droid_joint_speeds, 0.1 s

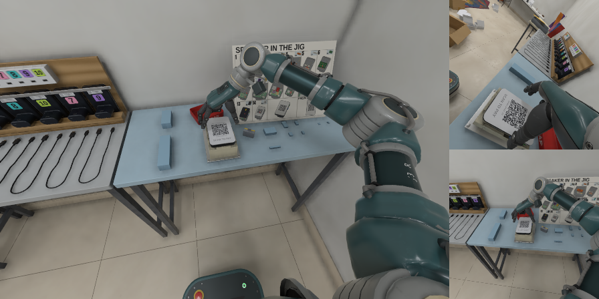R joints 85 41 -78 84 113 -74 -50, 568 -79 114, 0 1 -100, 0 100 1, 96, tips 15 -12 123, 23 106 124, 6 106 125, -10 40 66, -21 39 60. Torso joints 580. Base. Camera 130 -17 497, 63 -11 -77, -18 -98 0

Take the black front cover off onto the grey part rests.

[-0.12, 0.02, -0.06, -0.01, -0.04, 0.12, -0.11, 0.00, 0.000, 0.000, 0.000, 0.000, 0.000, 0.000, 0.000, 0.000, 0.000, 0.000, 0.000, 0.000, 0.000, 0.000, 0.000, 0.003, 0.000, 0.000, 0.00]
